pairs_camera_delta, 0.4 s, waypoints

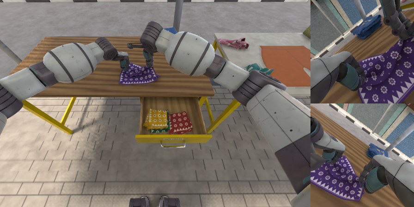R -37 -242 748, 0 57 82, -4 -82 57, 0, tips 21 58 149, 31 68 153, 5 69 153. L -206 -236 849, -1 56 83, -18 81 -56, 0, tips 21 -56 149, 29 -68 153, 6 -67 153. Base. Head 0 56. Camera 1409, 0 -56 -83

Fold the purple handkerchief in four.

R: position x=+0 y=-1 z=-1 thumb thumb_x=+3 thumb_y=+14 thumb_z=-6 index index_x=-2 index_y=-13 index_z=-6 middle middle_x=+1 middle_y=-5 middle_z=-2 | L: position x=-10 y=-7 z=-28 rotation rx=+0.5 ry=-0.2 rz=-1.1 thumb thumb_x=+2 thumb_y=-14 thumb_z=-6 index index_x=+0 index_y=+14 index_z=-6 middle middle_x=+0 middle_y=+5 middle_z=-2 | base forward=+0 left=+0 turn_left=+0.0 | head pan=+0.0 tilt=-0.1
